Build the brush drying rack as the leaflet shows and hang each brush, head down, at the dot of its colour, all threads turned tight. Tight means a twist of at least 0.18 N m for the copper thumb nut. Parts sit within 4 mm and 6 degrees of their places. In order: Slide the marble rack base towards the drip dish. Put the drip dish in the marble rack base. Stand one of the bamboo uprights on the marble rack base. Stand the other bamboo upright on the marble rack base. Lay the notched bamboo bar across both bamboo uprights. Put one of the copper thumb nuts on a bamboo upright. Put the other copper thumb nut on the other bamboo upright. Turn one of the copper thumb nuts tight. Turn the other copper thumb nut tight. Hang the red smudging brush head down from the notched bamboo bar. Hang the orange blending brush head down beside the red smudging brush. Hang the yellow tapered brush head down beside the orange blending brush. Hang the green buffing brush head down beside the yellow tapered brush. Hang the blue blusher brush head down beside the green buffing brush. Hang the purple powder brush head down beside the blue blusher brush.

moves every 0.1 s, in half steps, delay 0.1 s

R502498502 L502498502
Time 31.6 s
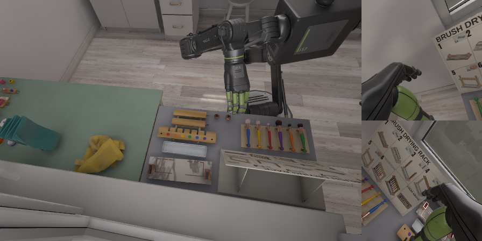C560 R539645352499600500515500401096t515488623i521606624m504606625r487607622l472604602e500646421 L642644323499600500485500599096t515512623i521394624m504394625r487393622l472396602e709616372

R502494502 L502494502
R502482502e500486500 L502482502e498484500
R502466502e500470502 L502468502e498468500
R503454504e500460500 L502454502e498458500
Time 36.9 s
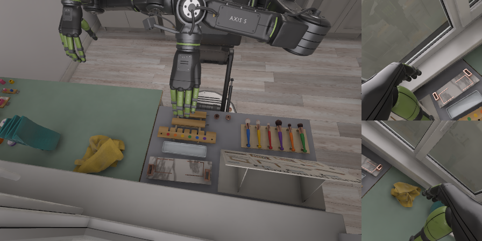C560 R405616396499600500480500402096t515488623i521606624m504606625r487607622l472604602e392618474 L491615333499600500520500598096t515512623i521394624m504394625r487393622l472396602e571587356

hold
hold
hold
hold
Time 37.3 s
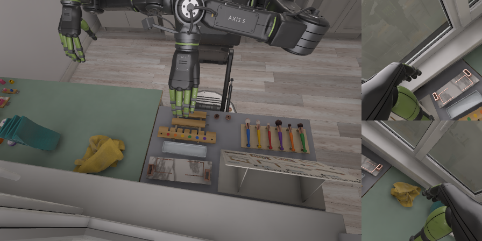C560 R405616396499600500480500402096t515488623i521606624m504606625r487607622l472604602e392617474 L491615333499600500520500598096t515512623i521394624m504394625r487393622l472396602e571587356

hold
Re499510494
Re498516486
hold
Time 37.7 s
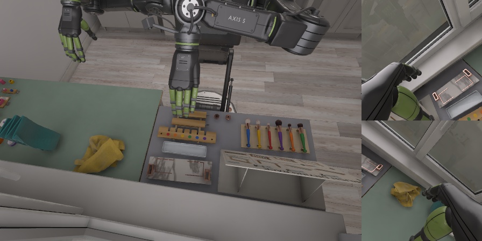C560 R404616396499600500480500402096t515488623i521606624m504606625r487607622l472604602e391619473 L490615334500600500520500598096t515512623i521394624m504394625r487393622l472396602e571587356

Re498512490
Re498518486
Re499514482
R504498501e499512482
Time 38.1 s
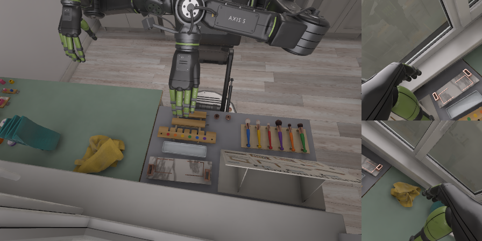C560 R404616396499600500479500402096t515488623i521606624m504606625r487607622l472604602e391621471 L491615333499600500520500598096t515512623i521394624m504394625r487393622l472396602e571587356

Re499514482
Re499516482
R504500499500498500500t500508501i500493501m500492500r500492500l500494503e500516484 L507500503t500492501i500507501m500508500r500508500l500506503
R511512490498492502500t500512501i500488501m500488500r500488500l500491505e502520488 L517506505500504500500t500489501i500512501m500512500r500512500l500509505
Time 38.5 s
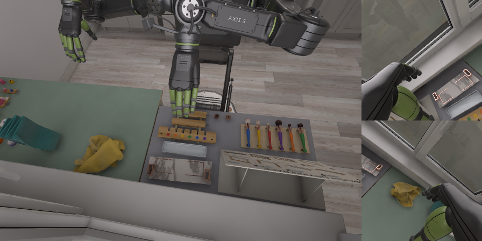C560 R404616396499600500479500402096t515488623i521605624m504606625r487606622l472604602e391624467 L491615333500600500520500598096t515512623i521395624m504394625r487393622l472396602e571587356

R517528481497486505500t500513501i500486501m500488500r500488500e505526495 L531516507500508500500t500487501i500514501m500512500r500512500
R525548468495478507500t500512500i500489500m500488500r500488500l501494503 L552530512500512500500t500488500i500511500m500512500r500512500l501506503
R534566458493472509500t500512500i500489500m500488500r500488500l501491503 L567542516500516500500t500488500i500511500m500512500r500512500l501509503
R539574452491468509500t500512500i500489500m500488500r500488500l501490502 L578548519500518500500t500488500i500511500m500512500r500512500l501510502
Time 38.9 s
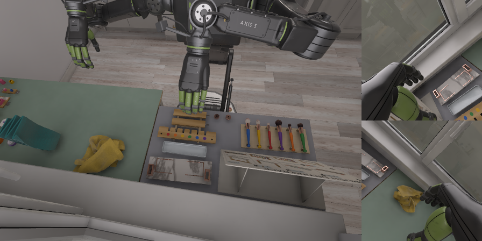C560 R409627389495600497495496400067t515506624i521587626m504588625r488588622l472593608e393632465 L501622336500600500529501596067t515494624i521413626m504412625r488412622l473407608e583592355

R539576450491466509500t500512500i500489500m500488500r500488500l500489501 L582550520500518500500t500488500i500511500m500512500r500512500l500511501
R537578450492466511500t500502500i500499500m500499500r500495500l500493500 L582550520500520500500t500489500i500510500m500511500r500511500l500512500
R537576450492464511500t501511498i500495499m500497499r500495500l500493500 L580550520500520500500t500495500i500503500m500501500r500505500l500507500
R539568450492464511500t500502500i500496500m500495500r500497500l500495500 L582550520502520500500t500502500i500502500m500501500l500501500
